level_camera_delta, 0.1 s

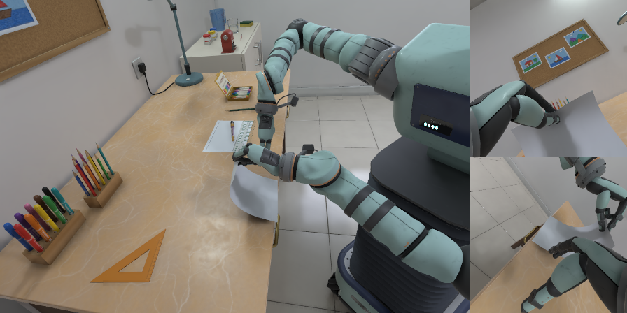R 32 489 646, -9 99 12, -25 9 -96, 81, tips 13 -10 103, 18 89 104, 3 90 105. L -43 403 508, -69 55 47, 63 77 3, 0, tips 12 -33 105, 14 -44 105, 5 -37 59. Camera 1294, -8 61 79, 99 12 0

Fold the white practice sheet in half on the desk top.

R500500500t499499500i500500500m501499501 L477510504500500505500t501494499i501505499m500500500
